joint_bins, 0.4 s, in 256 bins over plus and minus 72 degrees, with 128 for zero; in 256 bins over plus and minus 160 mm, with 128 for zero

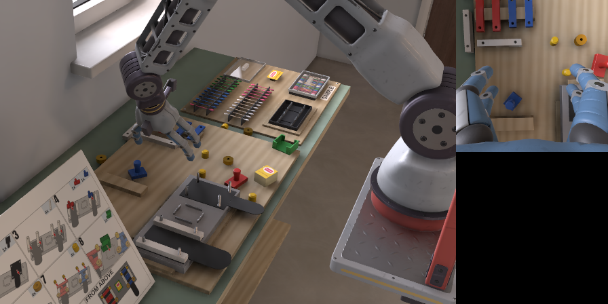R joints -4 50 100 -44 41 -139, 826 -78 93, 0 -46 -89, -100 0 0, 119, tips 18 -68 147, 18 67 147, -18 68 147, -18 -68 147. Torso joints 462. Camera 245 1003 899, 30 -77 -56, -91 -40 6

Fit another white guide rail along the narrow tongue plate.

138 138 108 125 134 116 242 128 128 128 128 128 128 128 128 128 128 128 128 128
